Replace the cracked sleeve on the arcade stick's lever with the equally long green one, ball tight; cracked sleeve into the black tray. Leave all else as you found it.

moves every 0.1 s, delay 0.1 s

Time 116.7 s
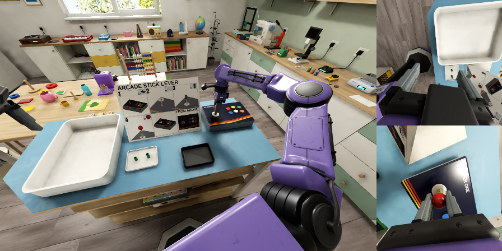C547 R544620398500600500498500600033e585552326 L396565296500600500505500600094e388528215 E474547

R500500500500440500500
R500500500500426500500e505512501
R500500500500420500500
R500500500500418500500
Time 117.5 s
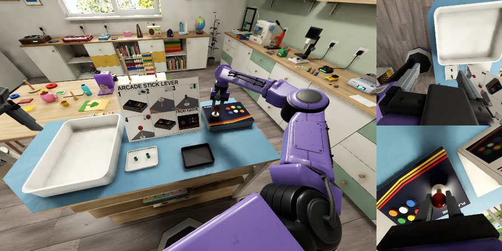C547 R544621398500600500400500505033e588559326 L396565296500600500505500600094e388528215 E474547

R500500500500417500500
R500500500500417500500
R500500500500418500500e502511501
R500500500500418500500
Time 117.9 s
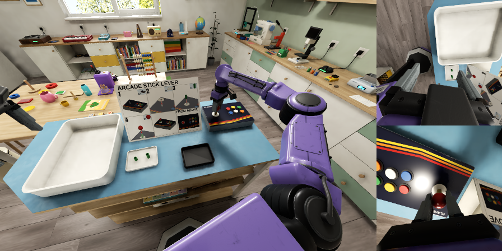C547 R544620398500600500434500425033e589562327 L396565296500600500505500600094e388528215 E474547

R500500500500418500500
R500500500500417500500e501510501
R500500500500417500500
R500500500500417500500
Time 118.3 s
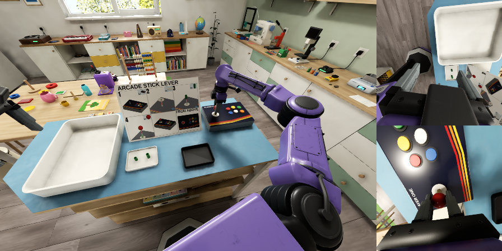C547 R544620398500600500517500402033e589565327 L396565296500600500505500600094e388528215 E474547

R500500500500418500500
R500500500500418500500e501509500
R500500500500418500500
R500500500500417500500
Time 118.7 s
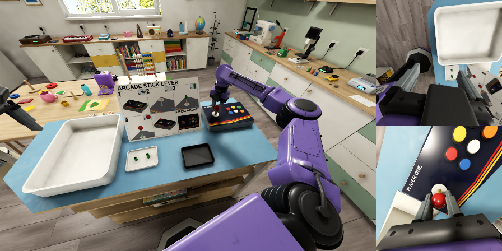C547 R544620398500600500588500452033e589567327 L396565296500600500505500600094e388528215 E474547

R500500500500417500500e499510502
R500500500500417500500
R500500500500431500500
R500500500500455500500
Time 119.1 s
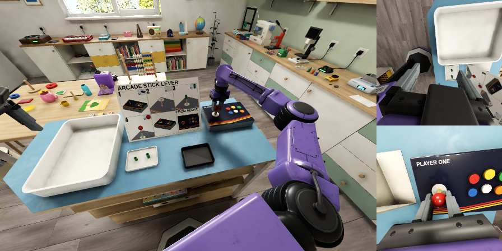C547 R544620398500600500592500538033e589570327 L396565296500600500505500600094e388528215 E474547

R500500500500477500500
hold
hold
hold
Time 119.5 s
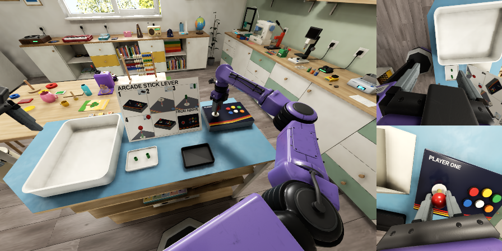C547 R544620398500600500578500563033e589571327 L396565296500600500505500600094e388528215 E474547

hold
R500500500500525500511
R500500500500550500500e500497500
R500500500500570500500
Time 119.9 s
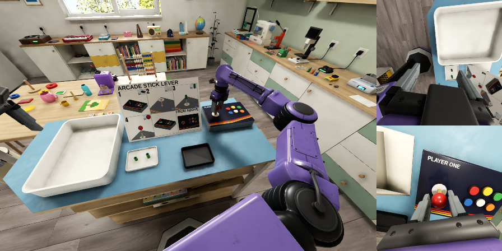C547 R544620398500600500584500554044e589571327 L396565296500600500505500600094e388528215 E474547

R500500500500578500500
R500500500500581500500e501493498
R500500500500582500500
R500500500500583500500
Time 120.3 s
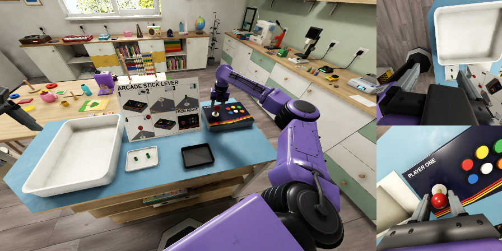C547 R544621398500600500599500485044e589569327 L396565296500600500505500600094e388528215 E474547

R500499500500583500500e500491499
R500499500500583500500
R500499499500582500500e499492500
R500500499500582500500
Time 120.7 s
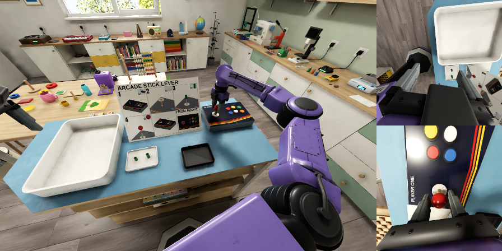C547 R544620398500600500540500408044e589566327 L396565296500600500505500600094e388528215 E474547

R500500500500582500500e499492499
R500500500500582500500
R500500500500583500500e498493500
R500500500500583500500
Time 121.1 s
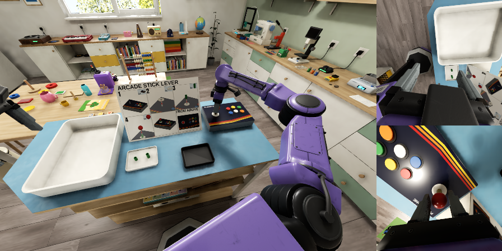C547 R544620398500600500454500411044e589563327 L396565296500600500505500600094e388528215 E474547

R500500500500583500500
R500499500500582501500e498491500
R500499500500582501500
R500500499500582501500
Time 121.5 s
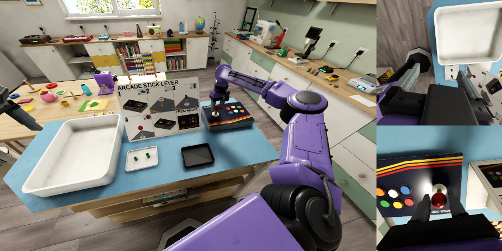C547 R544620398500600500405500470044e588560326 L396565296500600500505500600094e388528215 E474547

R500500500500583500500e497490499
R500500499500583500500
R500500500500583500500
R500499500500582500500e496490499
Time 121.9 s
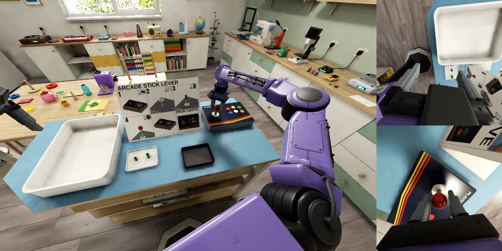C547 R544621398500600500424500565044e587557326 L396565296500600500505500600094e388528215 E474547

R500499500500578500500
R501500500500558500500
R500500500500530501460
R500500500500489500460
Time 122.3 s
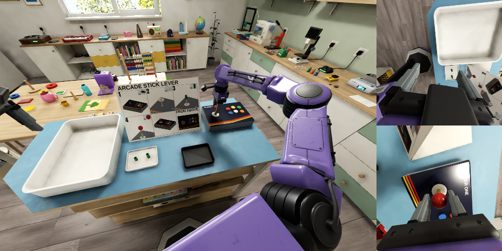C547 R544621398500600500486500599044e586554326 L396565296500600500505500600094e388528215 E474547

R500500500500455500466
R500500500500433500500e505512501
R500500500500423500500
R500500500500419500500
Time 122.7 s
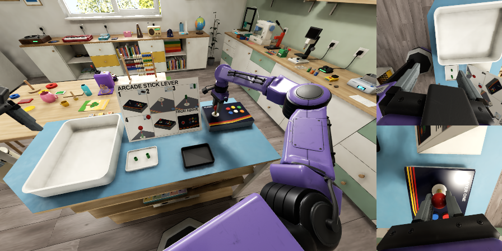C547 R544621398500600500450500587033e586554326 L396565296500600500505500600094e388528215 E474547

R500500500500418500500e504512501
R500500500500417500500
R500500500500417500500
R500500500500418500500e503511501
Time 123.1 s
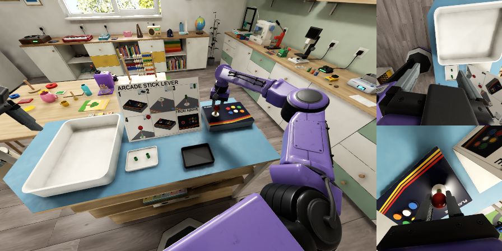C547 R544620398500600500401500516033e588558326 L396565296500600500505500600094e388528215 E474547

R500500500500418500500
R500500500500418500500
R500500500500417500500e502511501
R500500500500417500500
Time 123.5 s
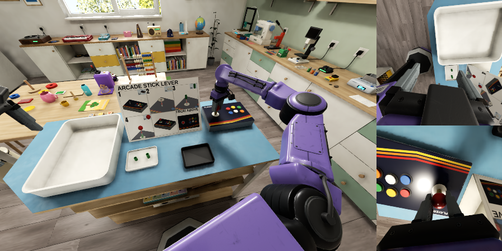C547 R544620398500600500426500433033e588561327 L396565296500600500505500600094e388528215 E474547

R500500500500417500500
R500500500500418500500e501510501
R500500500500418500500
R500500500500418500500
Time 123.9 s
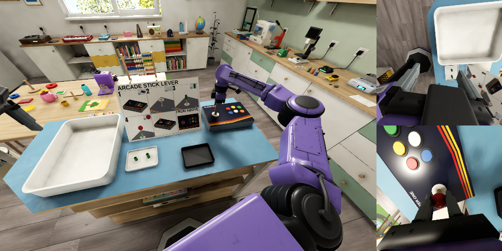C547 R544620398500600500506500400033e589564327 L396565296500600500505500600094e388528215 E474547

R500500500500417500500e501509500
R500500500500417500500
R500500500500417500500
R500500500500418500500e500510501
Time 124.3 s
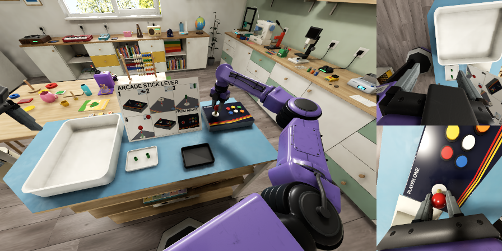C547 R544620398500600500582500443033e589567327 L396565296500600500505500600094e388528215 E474547

R500500500500418500500
R500500500500418500500
R500500500500421500500
R500500500500442500500
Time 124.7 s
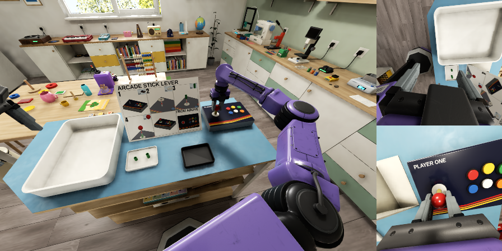C547 R544620398500600500599500517033e589569327 L396565296500600500505500600094e388528215 E474547

R500500500500466500500e501506499
hold
hold
hold
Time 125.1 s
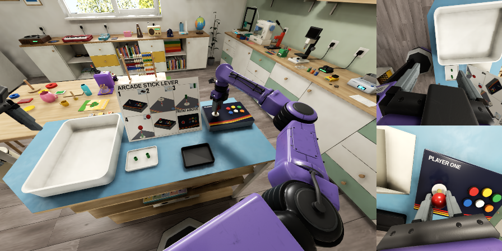C547 R544620398500600500578500563033e589571327 L396564296500600500505500600094e388528215 E474547

hold
R500500500500525500511
R500500500500550500500
R500499500500570500500
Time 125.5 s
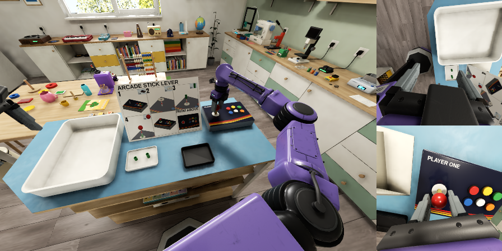C547 R544620398500600500584500554044e589571327 L396564296500600500505500600094e388528215 E474547

R500499500500578500500e500493500
R500499500500581500500
R500500500500582500500
R500500500500582500500e501493498
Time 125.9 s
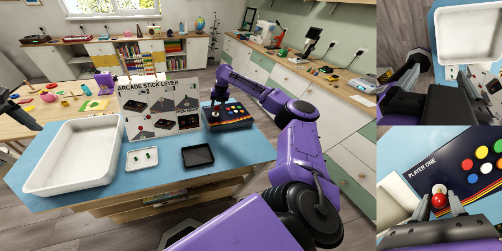C547 R544620398500600500597500474044e589569327 L396565296500600500505500600094e388528215 E474547

R500500500500582500500
R500500499500583500500
R500499500500583500500e499493500
R500499500500583500500
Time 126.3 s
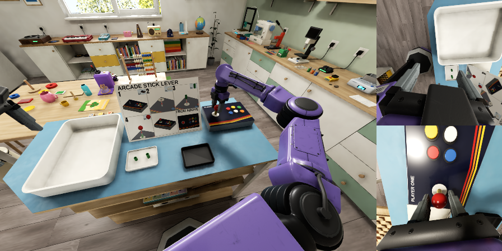C547 R544620398500600500550500413044e589566327 L396565296500600500505500600094e388528215 E474547

R500500500500582500500
R500500500500582500500
R500500499499582500500e498490499
R500500499500583500500
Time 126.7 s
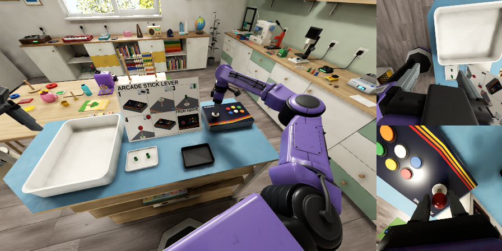C547 R544620398500600500464500407044e589563327 L396565296500600500505500600094e388528215 E474547

R500500500500583500500e498493500
R500500500500583500500
R500500500500582500500
R500499500500582501500e497490500
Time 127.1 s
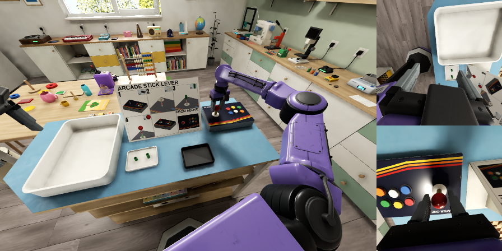C547 R544621398500600500402500481044e588561327 L396565296500600500505500600094e388528215 E474547

R500499500500582500500
R500500500500583501500e497490499
R500500500500583500500
R500500500500582500500e496490499
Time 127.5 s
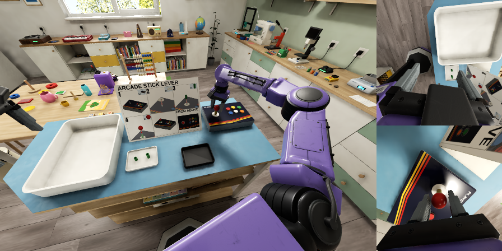C547 R544620398500600500417500556044e587557326 L396565296500600500505500600094e388528215 E474547

R500499500500578500500
R501499500500558500500
R500499500500530500460
R500500500500489500460
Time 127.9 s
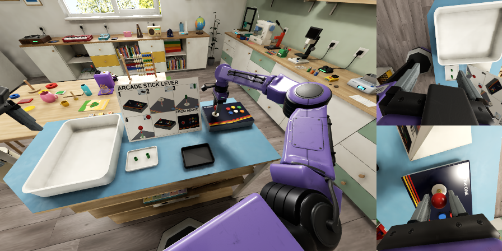C547 R544620398500600500491500600044e586553326 L396565296500600500505500600094e388528215 E474547

R500500500500455500460e504508500
R500500500500433500500
R500500500500423500500
R500500500500419500500e505513501
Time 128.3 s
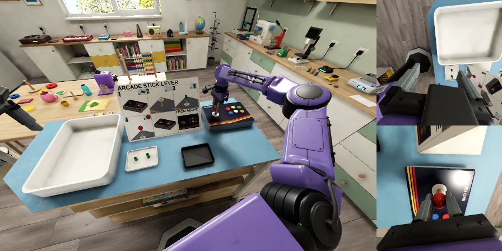C547 R544620398500600500450500587033e586555326 L396565296500600500505500600094e388528215 E474547

R500500500500418500500
R500500500500417500500
R500500500500417500500e504513501
R500500500500418500500
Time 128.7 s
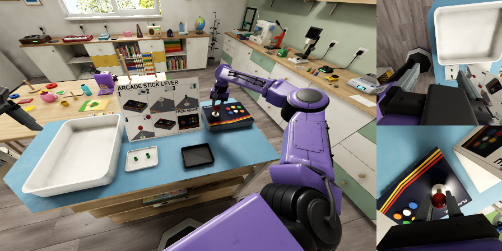C547 R544620398500600500401500516033e587558326 L396565296500600500505500600094e388528215 E474547

R500500500500418500500
R500500500500418500500
R500500500500417500500e502511501
R500500500500417500500
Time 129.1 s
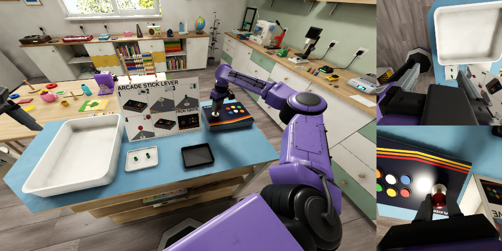C547 R544620398500600500426500433033e588561327 L396565296500600500505500600094e388528215 E474547

R500500500500417500500
R500500500500418500500e501509501
R500500500500418500500
R500500500500418500500e501511501
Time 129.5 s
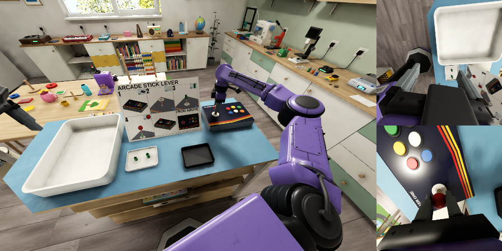C547 R544620398500600500506500400033e589564327 L396565296500600500505500600094e388528215 E474547

R500500500500417500500
R500500500500417500500
R500500500500417500500
R500500500500417500500e500509501
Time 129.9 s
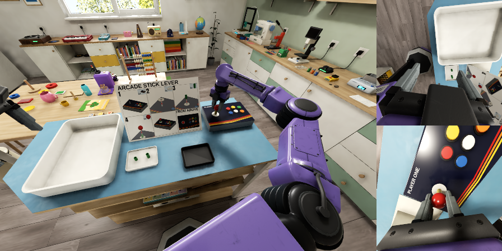C547 R544620398500600500582500442033e589567327 L396565296500600500505500600094e388528215 E474547

R500500500500418500500
R500500500500418500500
R500500500500422500500e501509499
R500500500500442500500
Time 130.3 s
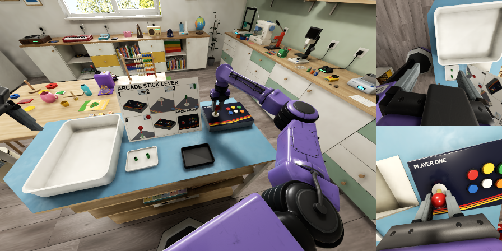C547 R544620398500600500599500517033e589570327 L396565296500600500505500600094e388528215 E474547

R500500500500466500500
hold
hold
hold
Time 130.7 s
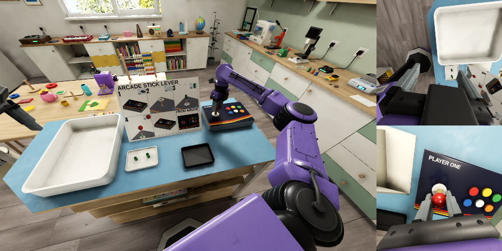C547 R544620398500600500578500563033e589571327 L396565296500600500505500600094e388528215 E474547

hold
R500500500500525500511
R500500500500550500500
R500500500500570500500e501494499
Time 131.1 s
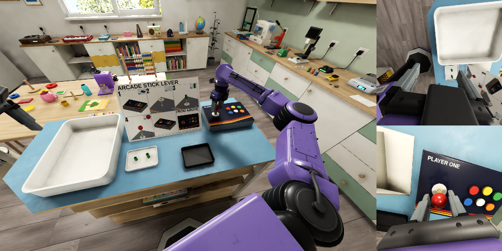C547 R544620398500600500584500554044e589571327 L396565296500600500505500600094e388528215 E474547

R500499500500578500500
R500500499500581500500
R500499500500582500500e501493498
R500500500500582500500
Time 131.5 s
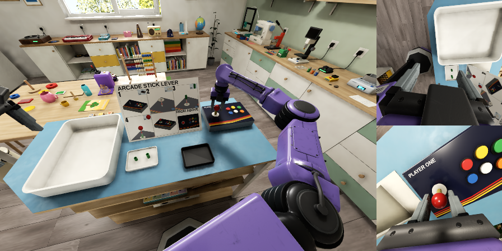C547 R544620398500600500599500485044e589569327 L396565296500600500505500600094e388528215 E474547

R500500500500583500500
R500500500500583500500e499492500
R500499500500583500500
R500499500500582500500
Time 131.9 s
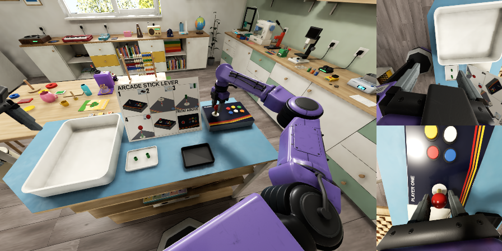C547 R544620398500600500550500413044e589566327 L396564296500600500505500600094e388528215 E474547

R500499500500582500500e498493501
R500500500499582500500
R500500499499582500500
R500500499500583500500
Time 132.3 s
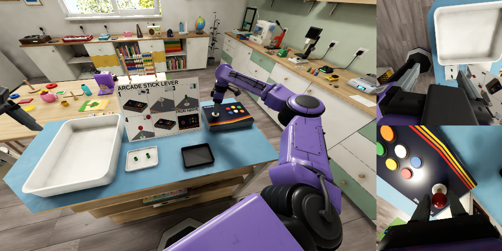C547 R544620398500600500454500411044e589564327 L396565296500600500505500600094e388528215 E474547

R500500500500583500500e498490499
R500500500500583500500
R500500500500582500500e498492499
R500499500500582500500
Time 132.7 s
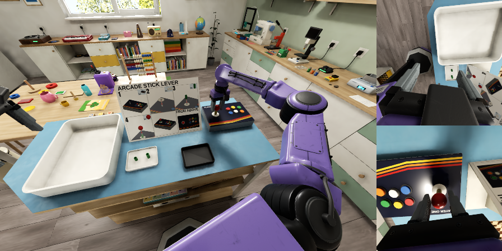C547 R544620398500600500402500481044e588560327 L396565296500600500505500600094e388528215 E474547

R500499500500582500500
R500500500500582500500e497490498
R500500500500583500500
R500500500500583500500
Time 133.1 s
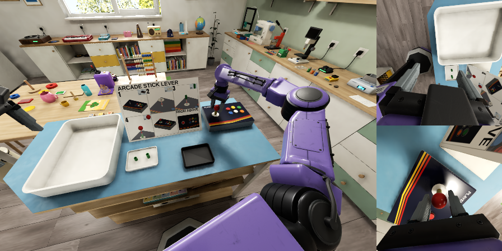C547 R544620398500600500424500565044e587557326 L396565296500600500505500600094e388528215 E474547

R500499500500579500500e497490498
R501499500500558500500
R501499500501529500460
R500500500500489500460
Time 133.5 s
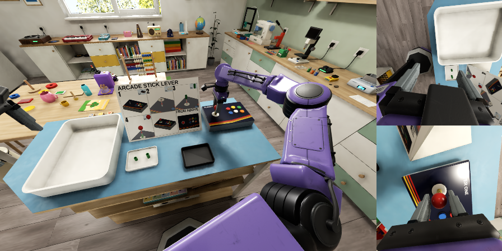C547 R544620398500600500491500600044e586554326 L396565296500600500505500600094e388528215 E474547

R500500500500455500460
R500500500500433500490e504510501
R500500500500423500490
R500500500500419500490
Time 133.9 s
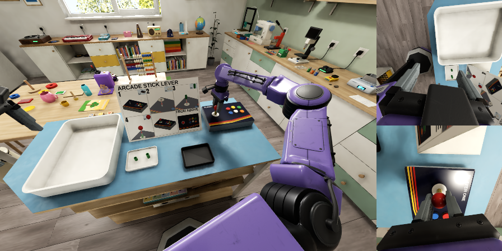C547 R544620398500600500450500587033e586555326 L396565296500600500505500600094e388528215 E474547

R500500500500418500500e504514502
R500500500500417500500
R500500500500417500500
R500500500500418500500
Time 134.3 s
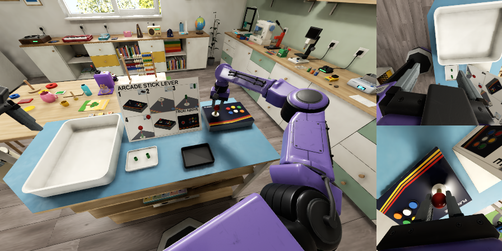C547 R544620398500600500401500516033e588558326 L396565296500600500505500600094e388528215 E474547

R500500500500418500500e503510500
R500500500500418500500
R500500500500417500500
R500500500500417500500e502511501
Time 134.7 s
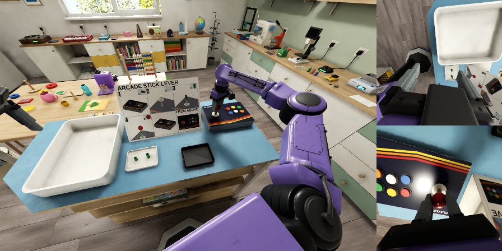C547 R544620398500600500426500433033e588561327 L396565296500600500505500600094e388528215 E474547

R500500500500417500500
R500500500500418500500
R500500500500418500500e501511501
R500500500500418500500
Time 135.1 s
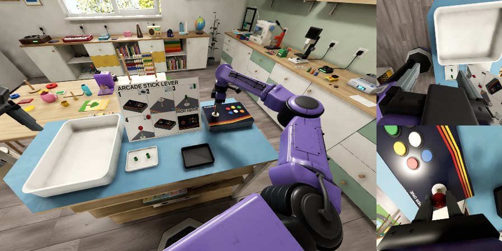C547 R544620398500600500506500400033e589565327 L396565296500600500505500600094e388528215 E474547

R500500500500417500500
R500500500500417500500
R500500500500417500500e500509501
R500500500500417500500
